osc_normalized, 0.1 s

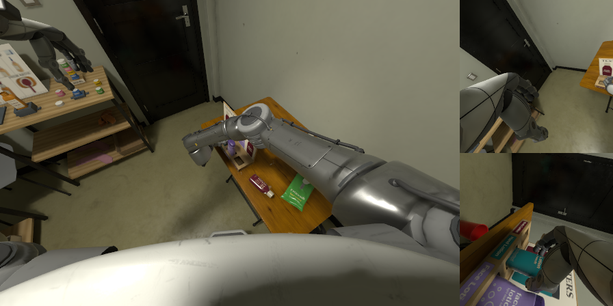R 682 -6 88, 43 -81 -40, 88 47 0, 59, tips 12 13 134, 25 88 136, 7 87 136, -11 88 132. L 565 387 529, 0 0 -100, -100 0 0, 70, tips 12 -8 134, 25 -94 136, 6 -95 135, -11 -95 131. Base. Camera 126 -1 768, 54 -4 -84, -7 -100 0

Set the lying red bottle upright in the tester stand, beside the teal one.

[-0.007, 0.007, 0.007, 0.000, 0.000, 0.000, -0.10, 0.000, 0.000, 0.000, 0.000, 0.000, 0.000, 0.000, 0.000, 0.000, 0.000, 0.000, 0.000, 0.000, 0.000, 0.000, 0.000, 0.000, 0.000, -0.34, 0.000, 0.000, 0.000, 0.000, 0.000, 0.000, 0.000, 0.000, 0.000, 0.000, 0.000, 0.000, 0.000, 0.000, 0.000]
